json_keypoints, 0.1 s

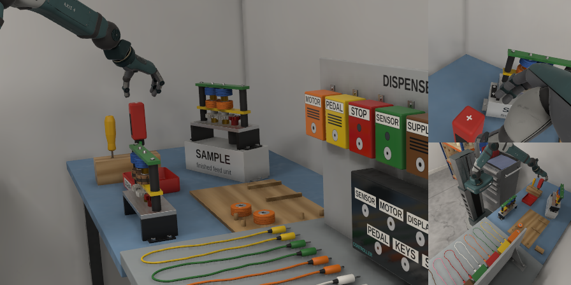R 625 402 1083, 1 49 -87, 100 -1 1, 62, tips 15 8 125, 21 85 126, 4 85 125. Base. Camera 59 -1483 1320, 38 90 -20, 92 -40 -6
{"arm": {"points": [623.7, 343.2, 1187.5, 583.9, 402.4, 1082.7, 665.5, 402.0, 1083.2], "thumb": [15.2, 8.5, 124.5], "index": [21.1, 85.1, 125.6], "middle": [4.2, 85.1, 125.3]}, "base": [0.0, 0.0, 0.000]}

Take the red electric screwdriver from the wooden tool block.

{"arm": {"points": [625.8, 377.0, 1176.5, 584.3, 439.1, 1074.0, 665.9, 440.1, 1074.1], "thumb": [15.3, 8.1, 124.5], "index": [21.1, 85.3, 125.7], "middle": [4.2, 85.2, 125.4]}}
